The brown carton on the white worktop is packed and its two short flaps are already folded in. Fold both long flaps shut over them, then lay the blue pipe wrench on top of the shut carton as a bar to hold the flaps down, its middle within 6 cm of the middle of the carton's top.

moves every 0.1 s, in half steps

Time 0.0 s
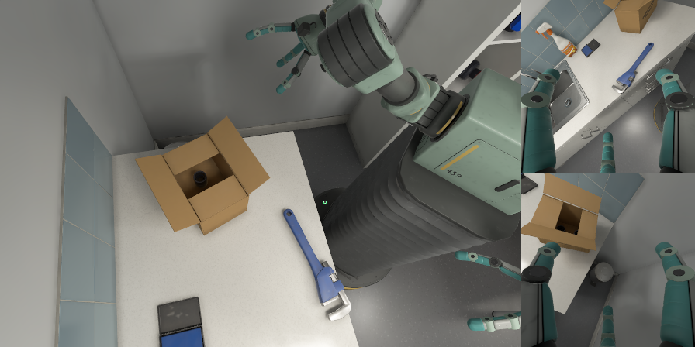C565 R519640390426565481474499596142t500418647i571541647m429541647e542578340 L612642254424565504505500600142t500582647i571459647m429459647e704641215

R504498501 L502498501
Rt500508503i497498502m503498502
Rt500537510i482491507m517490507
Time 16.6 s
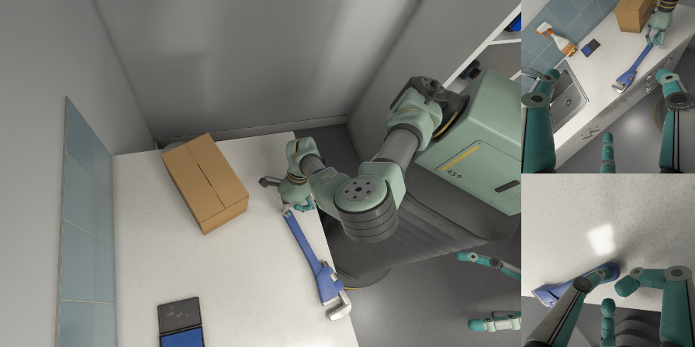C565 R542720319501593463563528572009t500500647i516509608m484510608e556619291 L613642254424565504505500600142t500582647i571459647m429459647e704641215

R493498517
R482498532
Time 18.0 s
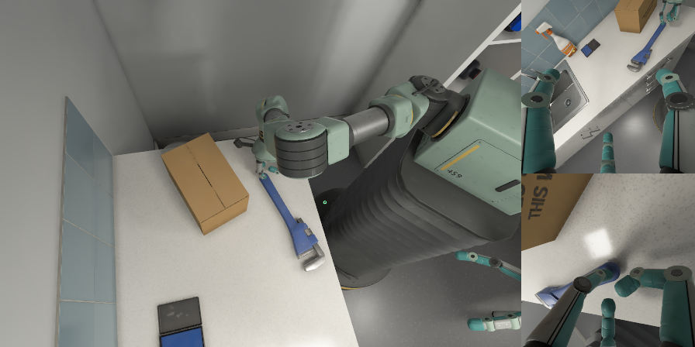C565 R522720351501593462563529572009t500500647i516509608m484510608e529620321 L613642254424565504505500600142t500582647i571459647m429459647e704640215

R465496563
R470496552
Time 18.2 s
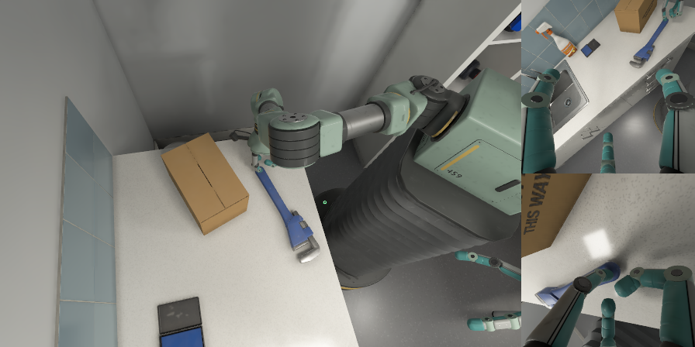C565 R519720356501593462563529572009t500501647i516509608m484510608e526621326 L612642254424565504505500600142t500582647i571459647m429459647e704640215

R482498534
R491494518t500501499
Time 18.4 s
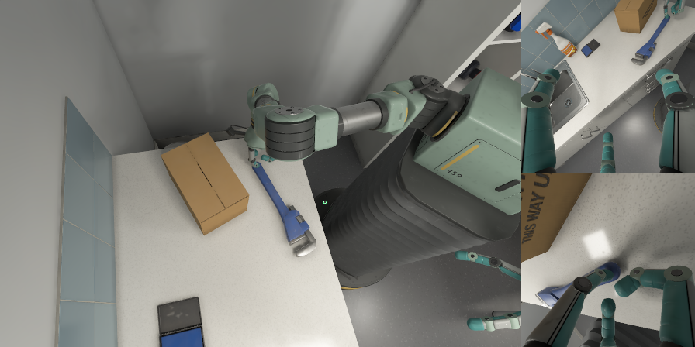C565 R517720359501593462563529572009t500501647i516509608m484510608e525621329 L612642254424565504505500600142t500582647i571459647m429459647e704640215

R495474503
R498452493
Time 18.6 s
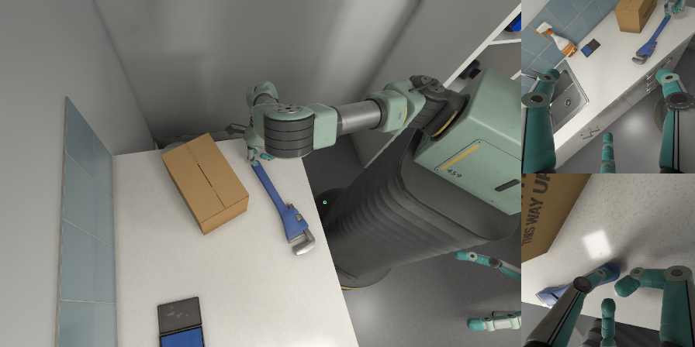C565 R516719360501593462563529572009t500500646i516509608m484510608e525620329 L612642254424565504505500600142t500582647i571459647m429459647e704640215

R511440470502502499500
R532440447506504495500t500499500
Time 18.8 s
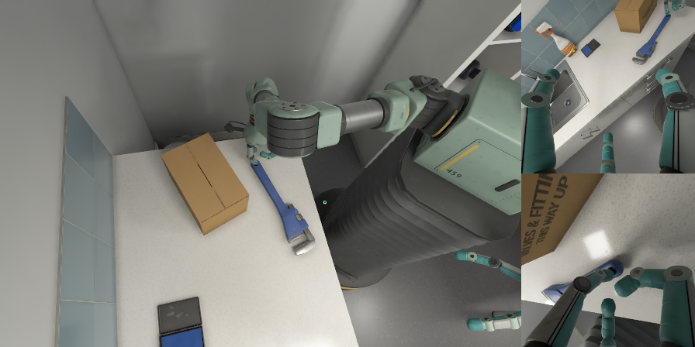C565 R516715359501593463564528572010t500501646i516509608m484510608e526616328 L612642254424565504505500600142t500582647i571459647m429459647e704640215

R557448419510504495500t500499501
R575456401513506491500
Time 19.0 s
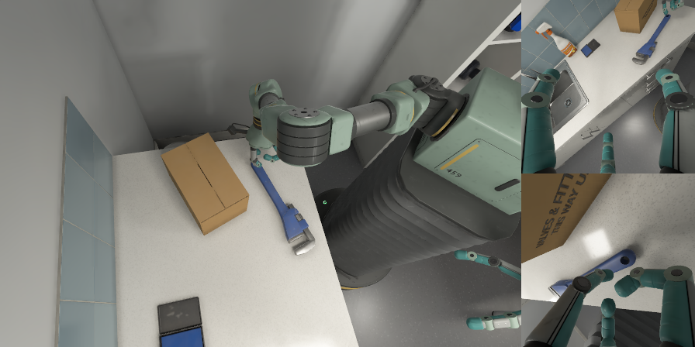C565 R520710353502594465565526571009t500501646i516509608m484510608e531613320 L612642255424565504505500600142t500582647i571459647m429459647e704640215

R585464389513506491500
R586468386514508489500
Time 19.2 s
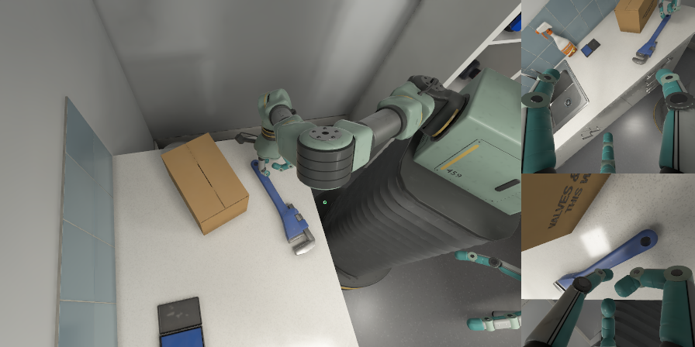C565 R526707344503595469567521571009t500500647i516509608m484510608e540611308 L612642254424565504505500600142t500582647i571459647m429459647e704640215

R585472387514508489500
R580476390511508491500
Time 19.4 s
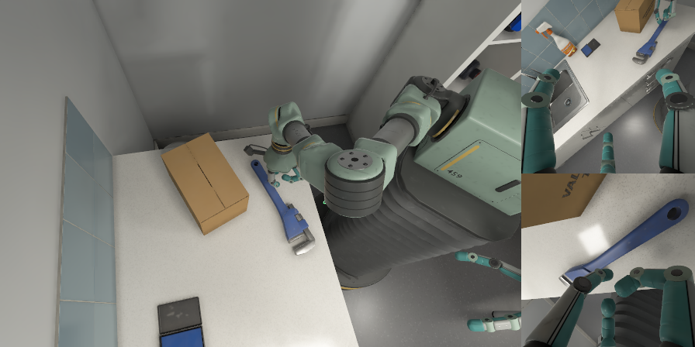C565 R533705334506596473569516570009t500500647i516509608m484510608e552610297 L613642254424565504505500600142t500582647i571459647m429459647e704640215

R569480408510506493500
R553484426508504494500
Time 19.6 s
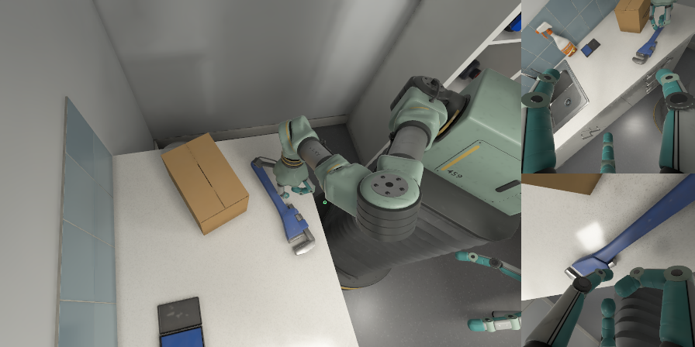C565 R539703326507597476571512569009t500500647i516509608m484510608e564610288 L613642254424565504505500600142t500582647i571459647m429459647e704640215

R532490455
hold
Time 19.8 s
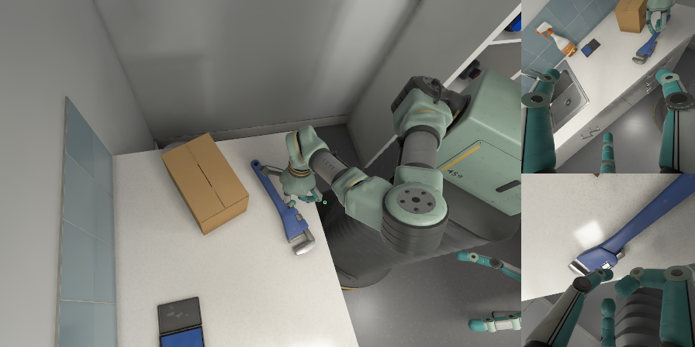C565 R543702320508597478572510569009t500500647i516509608m484510608e572611284 L613642254424565504505500600142t500582647i571459647m429459647e704640215

hold
hold
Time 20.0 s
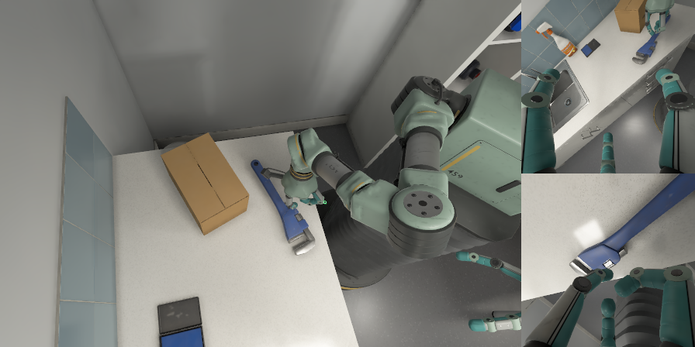C565 R544702320508597478572509569009t500500647i516509608m484510608e574611284 L613642254424565504505500600142t500582647i571459647m429459647e704640215

hold
R501498502
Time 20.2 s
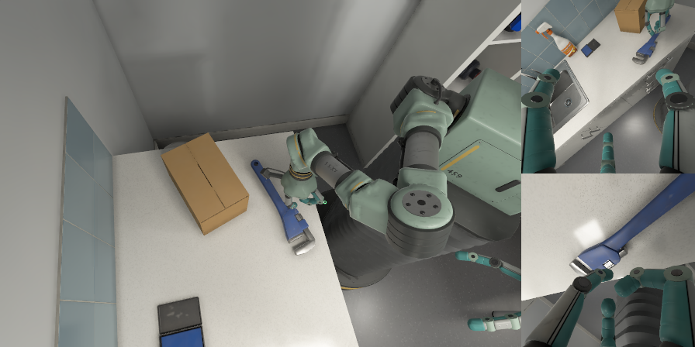C565 R543702320509597478572509569009t500500647i516509608m484510608e573611284 L613642254424565504505500600142t500582647i571459647m429459647e704640215

Rt500496502i501501504m499500504
Rt500476507i509505521m491505521
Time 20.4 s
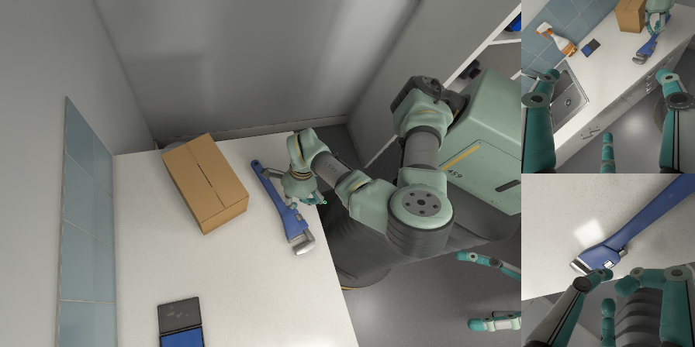C565 R543702320509597478572509569010t500499647i516509609m484510609e573611284 L613642254424565504505500600142t500582647i571459647m429459647e704640215

Rt500453508i529517537m471517537
Rt500436501i543525533m457525533
